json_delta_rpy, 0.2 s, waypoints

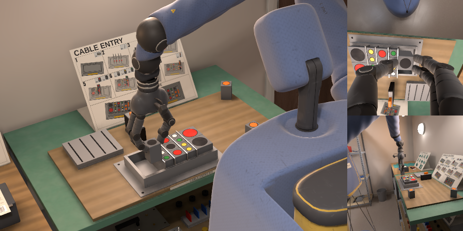R 614 108 1033, 0 3 -100, -7 100 3, 33, tips 0 -28 176, 15 28 178, -15 28 178. Camera -682 598 1972, 78 -34 -53, -44 -90 -7

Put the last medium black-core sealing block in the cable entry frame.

{"arm": {"position": {"x": 1.9, "y": 1.0, "z": -6.0}, "rotation": {"roll": 0.5, "pitch": -0.2, "yaw": 0.0}, "grip": 0.12, "thumb": {"thumb_x": 0.0, "thumb_y": 23.7, "thumb_z": -8.9}, "index": {"index_x": 0.0, "index_y": -18.9, "index_z": -6.0}, "middle": {"middle_x": 0.0, "middle_y": -18.9, "middle_z": -6.0}}}
